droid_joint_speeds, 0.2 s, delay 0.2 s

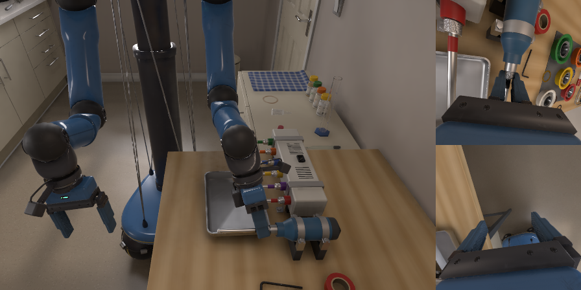R joints 3 34 87 9 -108 -166, 652 -212 956, 22 13 -97, -21 -96 -18, 94. L joints -8 37 74 -14 -85 -92, 730 179 934, 44 18 -88, 89 -18 41, 17. Torso joints 660. Camera 1108 -27 1520, -76 19 -62, 23 97 1

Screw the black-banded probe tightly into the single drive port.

[0.00, 0.00, 0.00, 0.00, 0.00, 0.00, 0.00, -0.01, 0.63, -1.13, -0.02, -0.18, -0.07, 0.90, 0.000]
